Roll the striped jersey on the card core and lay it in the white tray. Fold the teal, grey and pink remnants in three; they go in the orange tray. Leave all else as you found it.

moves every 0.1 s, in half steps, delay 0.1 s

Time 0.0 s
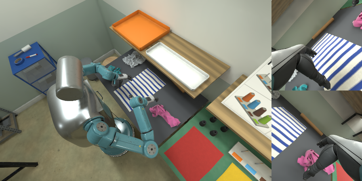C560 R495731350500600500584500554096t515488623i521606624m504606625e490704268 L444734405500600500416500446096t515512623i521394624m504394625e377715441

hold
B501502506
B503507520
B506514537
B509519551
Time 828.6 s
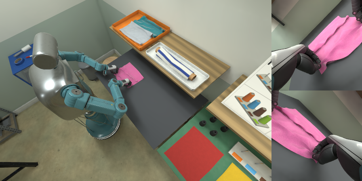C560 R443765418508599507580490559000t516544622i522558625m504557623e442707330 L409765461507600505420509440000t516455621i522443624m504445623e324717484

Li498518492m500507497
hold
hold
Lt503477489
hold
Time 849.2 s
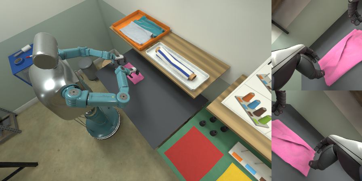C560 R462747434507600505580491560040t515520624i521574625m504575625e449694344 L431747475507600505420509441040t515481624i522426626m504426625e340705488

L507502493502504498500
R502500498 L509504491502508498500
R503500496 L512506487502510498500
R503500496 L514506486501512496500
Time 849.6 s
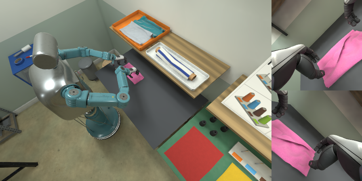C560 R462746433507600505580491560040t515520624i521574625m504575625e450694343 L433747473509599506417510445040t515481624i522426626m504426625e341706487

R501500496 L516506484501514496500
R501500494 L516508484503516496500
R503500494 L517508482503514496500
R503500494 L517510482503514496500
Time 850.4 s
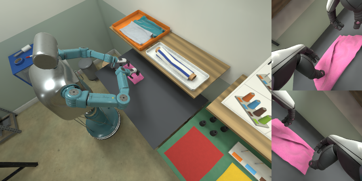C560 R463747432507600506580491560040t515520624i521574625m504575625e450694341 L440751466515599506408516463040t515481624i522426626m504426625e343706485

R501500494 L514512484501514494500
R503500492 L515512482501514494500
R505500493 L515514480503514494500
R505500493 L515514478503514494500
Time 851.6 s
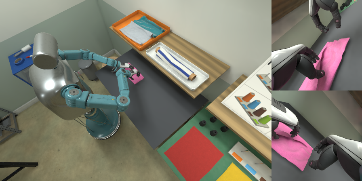C560 R464747428507600506580491560040t515520624i521574625m504575625e450694337 L449760459527596504404527489040t515481624i522426626m504426625e345709481

R496500497 L516504518
L513500522
L511500524
R498500500 L507500525
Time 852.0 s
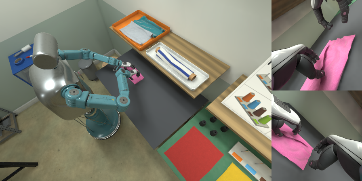C560 R464747427507600506580491560040t515520624i521574625m504575625e450694337 L452761463527596504404527489040t515481624i522426626m504426625e347708481

L504500527
R498500498 L501500526500496500500
R498500498 L499500524500492500500e497494506
L497500524500490500500
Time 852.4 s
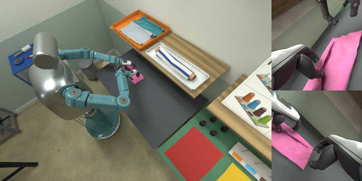C560 R463747427507600506580491560040t515520624i521574625m504575625e450694337 L452761469527596504405527486040t515481624i522426626m504426625e347706482

R498500500 L495500526500490500500
L493502525500490500500
R498500500 L493500523500492500500
R498500498 L493500523500492500500
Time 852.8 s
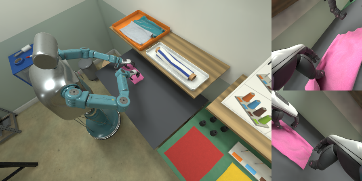C560 R463747427507600506580491560040t515520624i521574625m504575625e450694337 L451761474527596506406527480040t515481624i522426626m504426625e345707483

R498500498 L493500523500490500500
L493500525500490500500
R498500500 L493500525500490500500
L493500525500490500500
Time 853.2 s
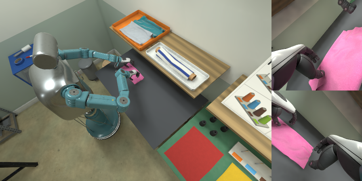C560 R463746427507600506580491560040t515520624i521574625m504575625e450694336 L449761479526596508408527473040t515481624i522426626m504426625e343707484

L491500523500490500500
R498500498 L491500523500490500500
L493500523500490500500
L495502524500490500500
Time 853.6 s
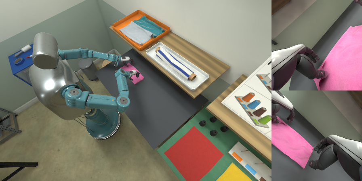C560 R462746426507600506580491560040t515520624i521574625m504575625e450694336 L447761484526596509410527466040t515481624i522426626m504426625e342708485

R498500500 L495502524502490500500
L499500524500488500500
R498500498 L501500522500488500500
R498500498 L505500521500488500500
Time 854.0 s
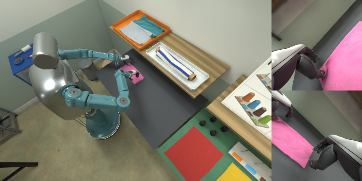C560 R462746426507600506580491560040t515520624i521574625m504575625e450694336 L447761489525596512413527459040t515481624i522426626m504426625e342708484

R498500498 L506500519500490500500
L506498515500492498500
R498500500 L504500513
L503500506502498500500
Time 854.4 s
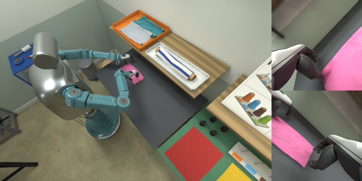C560 R462746426507600506580491560040t515520624i521574625m504575625e450694336 L448761493525596513416528454040t515481624i522426626m504426625e343708483

hold
hold
hold
R498502502 L503492504498496502500
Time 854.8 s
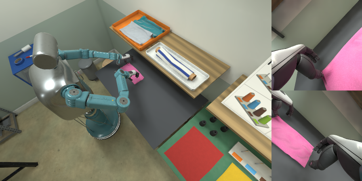C560 R461746426507600506580491560040t515520624i521574625m504575625e450694336 L448761493524596514416528454040t515481624i522426626m504426625e344708483

R496504503500502502500 L507480507495492505500
R496506503498502502500 L509468507495490507500e519474507
R495504505498500502500 L504462503495490509500
R495504507 L491460491495490509500
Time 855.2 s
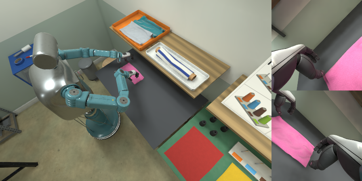C560 R460747427506600504580492559040t515520624i521574625m504575625e450695337 L449755494519598512418522448040t515481624i522426626m504426625e347704484

R495504507 L477460479495492509500
R495504505 L464464467495492509500
R495504505 L455472462493492509500
R497504506500500502500 L455484460493494507500
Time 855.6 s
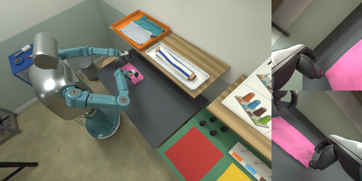C560 R459748428506600504580493559040t515520624i521574625m504575625e449696339 L442748488512599508420515442040t515481624i522426626m504426625e344703487

R497502506 L457494460495496507500
R497502506 L457502460497498508500e483506506
R497502504 L459504460497500506500e483506506
R497502504 L463506463497500504500e483508504
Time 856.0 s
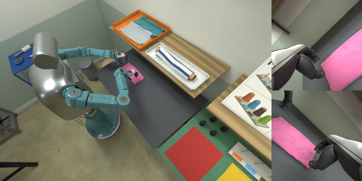C560 R459749429505600504580493559040t515520624i521574625m504575625e449696340 L433747479508600506420510440040t515481624i522426626m504426625e340705488

R497502504 L466510465497500504500
R498502502 L473510474497500504500
L480508481497500504500
L489504490
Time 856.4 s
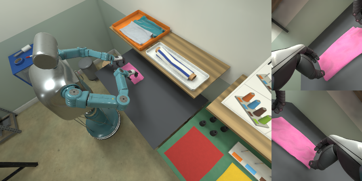C560 R458749430505600504580493559040t515520624i521574625m504575625e449696340 L427749473506600504420507440040t515481624i522426626m504426625e338707488

L496502497
hold
hold
R500504500t500495500i500505500m500505500 L500504498
R500510500498500500500 L498510498
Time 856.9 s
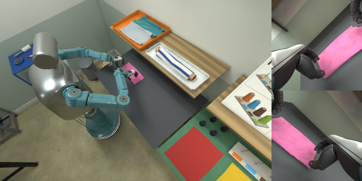C560 R458749430505600504580493559041t515519624i521575625m504576625e449696340 L426749473505600504420507440040t515481624i522426626m504426625e337707488

R498518500498500502500 L494518497498500502500
R498524500e500502502 L494522497
R498528498498500502500 L494526497497500504500
R500528498498500502500t500498500i500501500m500501500 L494530497
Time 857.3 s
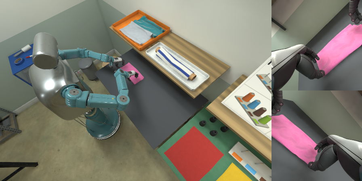C560 R458754429504600503580495559049t515515624i521579625m504579625e448697341 L425754472504600503420505440040t515481624i522426626m504426625e336709487

R500530500 L494532497
R498530500498500502500 L496530497500502502500
R498528498 L496528497
R500524500 L496526497
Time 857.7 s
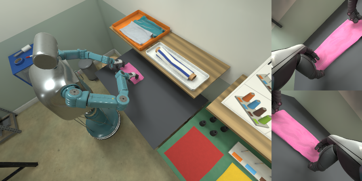C560 R458760429503600501580497559051t515513624i521580625m504580625e447700342 L424760471502600502420503441040t515481624i522426626m504426625e335711485

R500520500 L498520498
R500516500500500502500 L500514498
hold
L500502500
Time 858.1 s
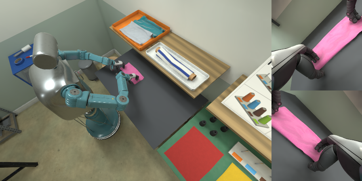C560 R458764429502600501580498559052t515513624i521580625m504580625e446701342 L424764471502600502420503441040t515481624i522426626m504426625e335713484

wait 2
R500502500 L500502500
R500506500 L500506500
R500510500 L500510500
R500510500 L500510500
